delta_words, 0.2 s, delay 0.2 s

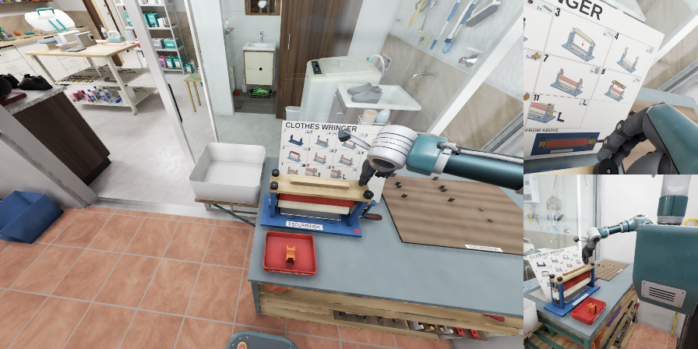R 321 425 388, -1 100 2, 68 0 74, 16, tips 14 31 124, 24 61 125, 7 63 126, -10 43 56, -22 42 51. Base. Camera 624, 0 72 69, 100 0 0

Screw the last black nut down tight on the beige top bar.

R right 2 tipnear 1 cw 29 close 15t503522492i498491498m499487494r500500500l500500500 B500500500
